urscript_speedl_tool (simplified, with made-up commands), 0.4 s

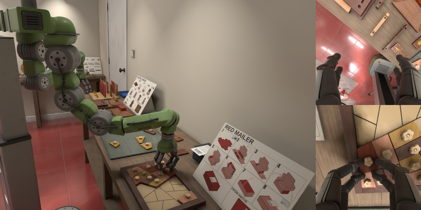R 65 603 912, 0 100 0, -91 0 -41, 29, tips 18 -21 146, 18 24 146, -18 16 144, -18 -16 145. L -576 430 1644, 0 100 0, 90 0 -43, 126, tips 18 74 147, 18 -74 147, -18 -74 147, -18 74 147. Base. Camera 640, 1 30 95, 100 -4 0

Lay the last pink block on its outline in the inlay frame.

right: speedl(in_tool([-0.033, 0.009, -0.074, 0.00, 0.00, 0.00]), a=5)
right: rq_move(195)
right: set_thumb([0.000, -0.006, -0.001])
right: set_index([0.000, -0.002, 0.002])
right: set_middle([0.000, 0.014, 0.005])
right: set_ring([0.000, -0.016, 0.005])
left: speedl(in_tool([0.000, 0.000, 0.000, 0.00, 0.00, 0.00]), a=5)
left: rq_move(0)
left: set_thumb([0.000, 0.000, 0.000])
left: set_index([0.000, 0.000, 0.000])
left: set_middle([0.000, 0.000, 0.000])
left: set_ring([0.000, 0.000, 0.000])
set_base([0.000, 0.000, 0.000])
